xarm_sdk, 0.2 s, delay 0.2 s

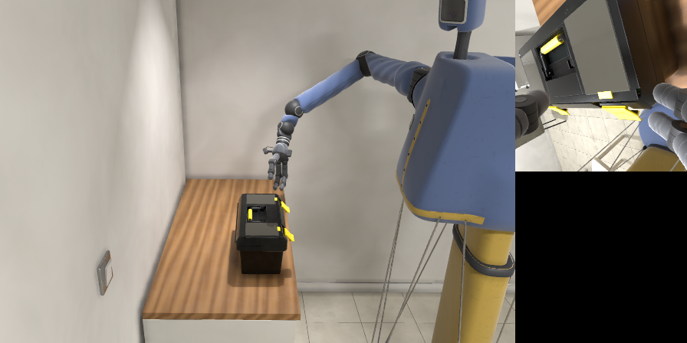R 634 -357 249, 10 70 -71, -24 -67 -70, 98, tips 0 -61 177, 15 59 178, -15 59 178. Base. Camera 475 1442 1061, 12 -91 -39, -99 -14 1
arm.set_servo_cartesian([634.5, -356.7, 249.4, -135.2, 5.8, -13.9])
arm.set_gripper_position(545)
arm.move_thumb(0.0, -61.0, 176.7)
arm.move_index(15.2, 59.1, 178.2)
arm.move_middle(-15.2, 59.0, 178.2)
base.move(0.0, 0.0, 0.0)

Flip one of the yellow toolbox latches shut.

arm.set_servo_cartesian([611.9, -334.5, 257.2, -138.4, 7.1, -41.7])
arm.set_gripper_position(558)
arm.move_thumb(0.0, -62.1, 176.7)
arm.move_index(15.2, 60.2, 178.1)
arm.move_middle(-15.2, 59.7, 178.0)
base.move(0.1, 0.0, 0.0)
